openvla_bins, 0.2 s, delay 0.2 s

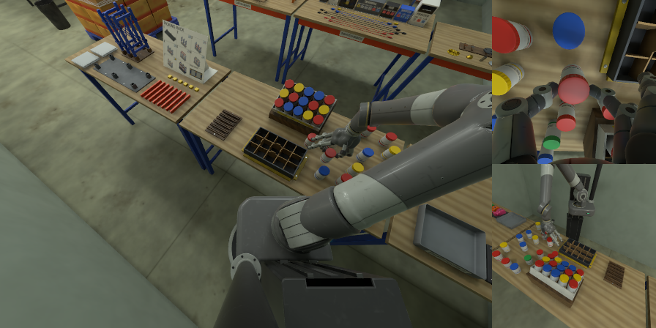R 443 -62 851, -4 43 90, -88 -44 17, 47, tips 0 -37 175, 30 108 169, 0 33 178, -30 108 170. Base. Camera 858, 0 -45 -89

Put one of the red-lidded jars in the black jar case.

108 129 117 128 141 152 54 128 128 128 128 125 129 128 128 128 128 126 128 128 128 128
